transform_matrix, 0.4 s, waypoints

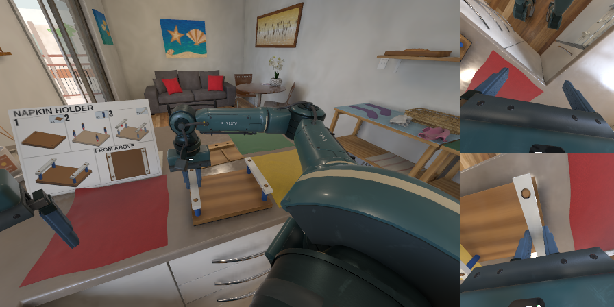R 426 -285 977, 1 0 -100, 55 83 0, 23. L 348 41 1105, 0 0 -100, 0 100 0, 110. Base. Head -49 33. Camera 85 -66 1335, 55 -64 -54, -76 -65 0
right matrix: -0.834 0.552 0.005 0.426 0.552 0.834 0.000 -0.285 -0.005 0.003 -1.000 0.977; gripper: 0.023
left matrix: -1.000 -0.002 0.002 0.348 -0.002 1.000 -0.002 0.041 -0.002 -0.002 -1.000 1.105; gripper: 0.110
base: 0.000 0.000 0.000
head: -0.857 0.570

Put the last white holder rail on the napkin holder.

right matrix: -0.834 0.552 -0.008 0.425 0.552 0.834 0.001 -0.286 0.007 -0.004 -1.000 0.980; gripper: 0.000
left matrix: -1.000 -0.002 0.000 0.350 -0.002 1.000 -0.001 0.040 0.000 -0.001 -1.000 1.104
